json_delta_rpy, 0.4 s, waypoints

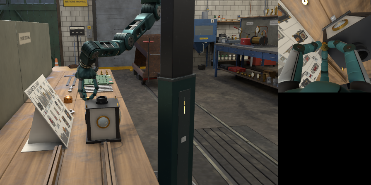R 26 537 185, 0 -1 -100, -98 17 0, 19, tips 0 -18 152, 16 9 152, -15 9 152. Base. Camera -1067 1308 517, 67 -70 -23, -72 -69 -1

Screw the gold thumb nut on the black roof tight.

{"arm": {"position": {"x": 0.4, "y": 1.2, "z": 1.8}, "rotation": {"roll": 0.3, "pitch": -0.1, "yaw": 5.9}, "grip": 0.14, "thumb": {"thumb_x": 0.0, "thumb_y": -1.4, "thumb_z": 0.1}, "index": {"index_x": 1.3, "index_y": 0.2, "index_z": 0.2}, "middle": {"middle_x": -1.2, "middle_y": 0.6, "middle_z": 0.2}}}
